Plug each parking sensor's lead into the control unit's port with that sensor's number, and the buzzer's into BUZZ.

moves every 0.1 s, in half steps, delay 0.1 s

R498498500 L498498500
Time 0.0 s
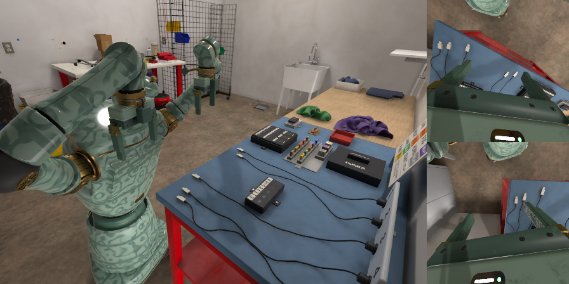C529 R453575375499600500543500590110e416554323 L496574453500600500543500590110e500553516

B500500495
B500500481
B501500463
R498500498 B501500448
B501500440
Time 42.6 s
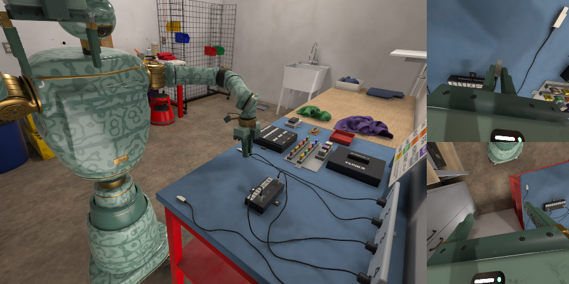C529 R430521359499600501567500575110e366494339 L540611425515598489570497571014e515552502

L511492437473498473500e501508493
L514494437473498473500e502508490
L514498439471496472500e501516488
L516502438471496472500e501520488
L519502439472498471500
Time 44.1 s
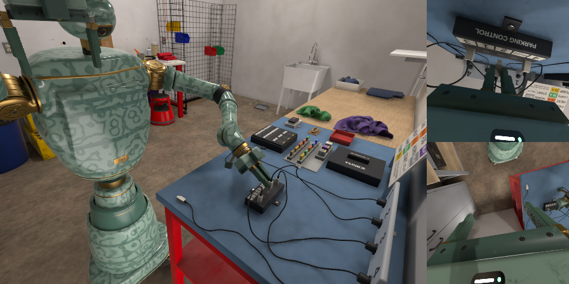C529 R430521359499600501567500575110e366494339 L554616390563554445565501576014e514569491

hold
L500500500
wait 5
L496504502
L496508502498502501500
L496508502
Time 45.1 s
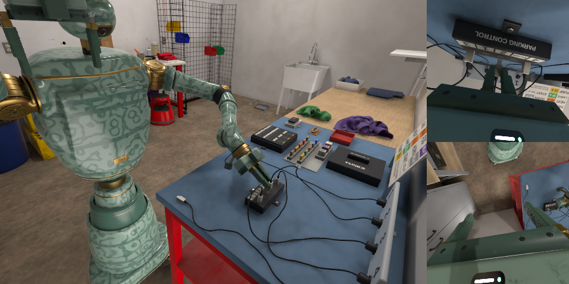C529 R430521359499600501567500575110e366494339 L554617390563554445565501576014e514570491

L499506503
L498510501
L500514500
L498516501
L498518501
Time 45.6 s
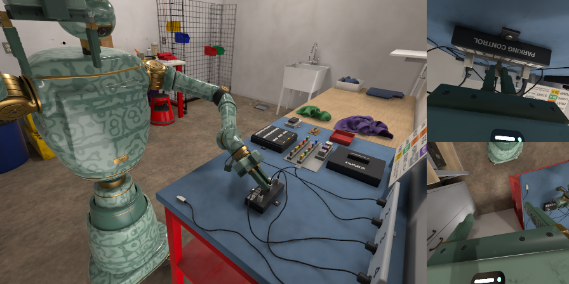C529 R430521359499600501567500575110e366494339 L554619390563553443566502575014e514572491

L498524501
L498526501
L498526501
hold
hold
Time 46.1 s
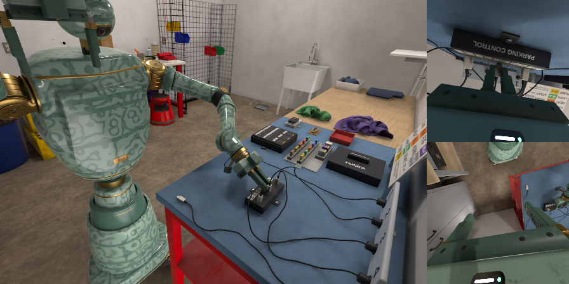C529 R429521360499600501567500575110e366494339 L554620390564551443566502575014e513573491

hold
hold
L498506501e503490496
L498498501
L498496501
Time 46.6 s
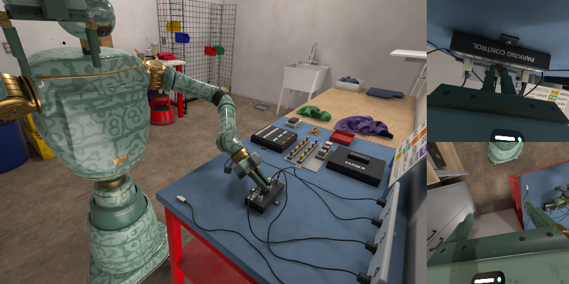C529 R430521359499600501567500575110e366494339 L554621390563553443566502575014e513572491

hold
hold
L498496501500500500510
L498496501500500500508
hold
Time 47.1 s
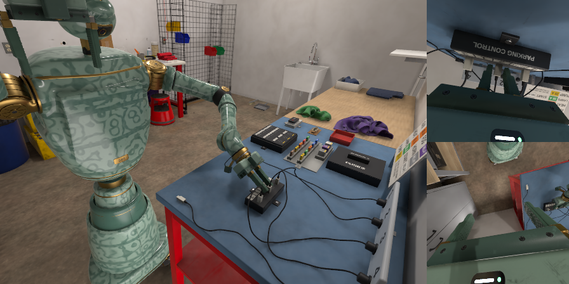C529 R430521359499600501567500575110e366494339 L554620390563554444566502575024e514571490

hold
L493492508
L479476521503500501500
L472468534509500509500
L471468541516500519500
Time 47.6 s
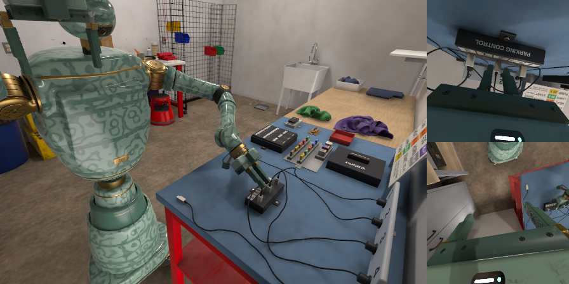C529 R430521359499600501567500575110e366494339 L551617393562556445566501575022e514570493

L477474547523502524500
L479480553527502527500
L483484555527500527500
L486488558525500528500
L490492561525502528500e500466518
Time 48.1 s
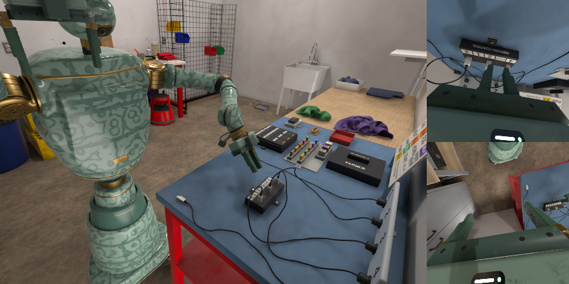C529 R430521359499600501567500575110e366494339 L545611408545580460566500575022e515558502

L493494562525502528500e500466513
L493496562528502529500
L495498563528500529500
L497500562525500528500
L497502562525502528500
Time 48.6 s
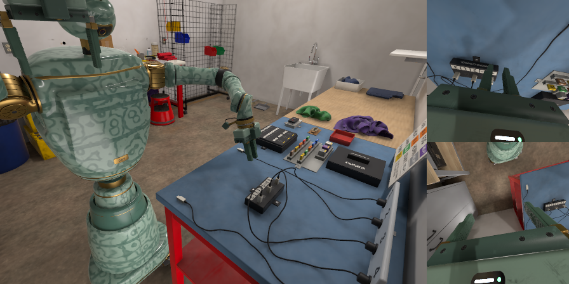C529 R430521359499600501567500575110e366494339 L543611423524595479568499574022e515552505

L498504564527502527500
L499506561527500527500
L501506560527500527500
L502508562527502527500
L501508560527502527500
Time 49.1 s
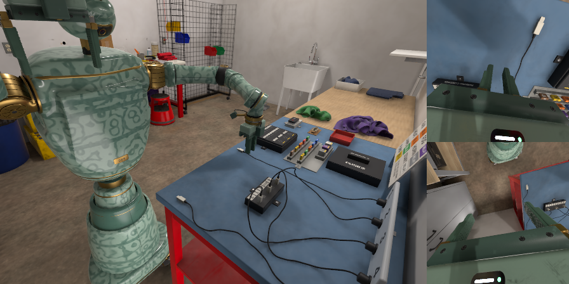C529 R430521359499600501567500575110e366494339 L543612440500600502569499573022e515550505

L499510561527500527500
L501512560525500528500
L501514560525502528500
L500518558526502525500
L499520556526502525500
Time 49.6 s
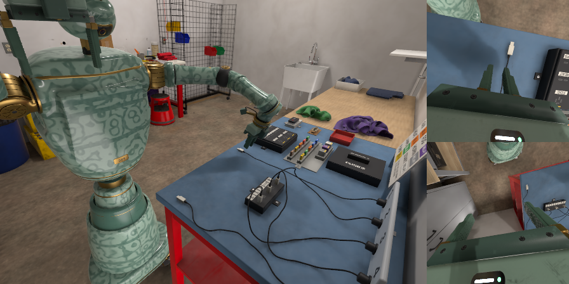C529 R430521359499600501567500575110e366494339 L544616456475593525570500571022e516550500

L499518547522500522500
L498512532516500514500
L497508517508500507500
L498504505504502503500
L499500503
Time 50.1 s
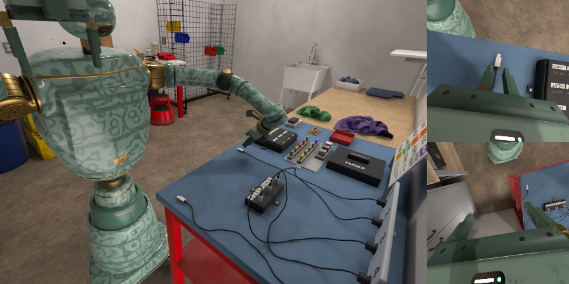C529 R430521359499600501567500575110e366494339 L544620465462584538571500571022e517553493

hold
hold
hold
L491518509500498500508
L484538517500496500500
L481542521
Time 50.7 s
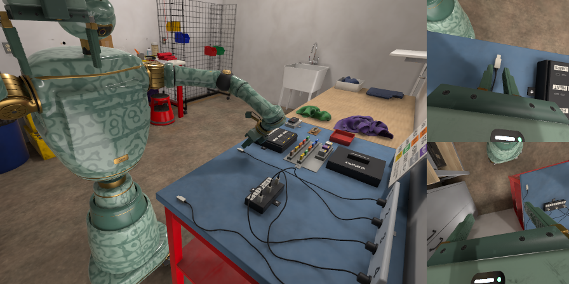C529 R430521359499600501567500575110e366494339 L543623466462584538570500571030e517554494

L483534515
L487524511
L492514506
hold
L498500501
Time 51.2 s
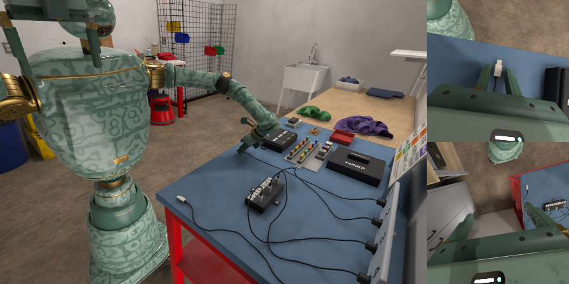C529 R430521359499600501567500575110e366494339 L539630469461584538570500572030e516557498

hold
hold
L500498500498498501470
hold
L498500501500500500500
hold
